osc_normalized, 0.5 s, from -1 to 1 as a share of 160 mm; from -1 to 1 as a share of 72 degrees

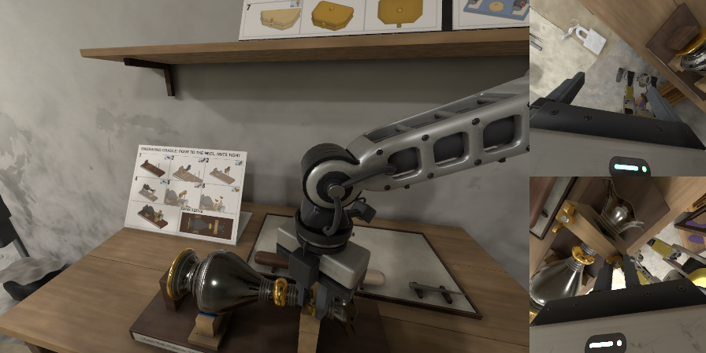R 335 -130 164, 0 0 -100, -83 -56 0, 19. L 380 300 308, 0 0 -100, 0 -100 0, 110. Base. Camera 131 -17 463, 90 -17 -39, -19 -98 0

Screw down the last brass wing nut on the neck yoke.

[0.000, 0.000, 0.000, 0.000, 0.001, 0.004, 0.12, 0.000, 0.000, 0.000, 0.000, 0.000, 0.000, -1.00, 0.000, 0.000, 0.000]
